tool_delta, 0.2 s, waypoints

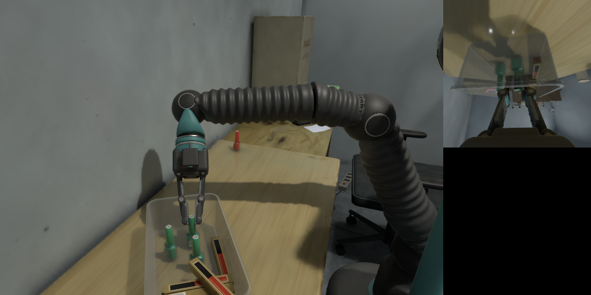R -58 358 477, 5 75 -66, 100 1 8, 12. Camera 424, 0 40 92, 100 0 0

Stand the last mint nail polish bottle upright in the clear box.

R502501503500501500522
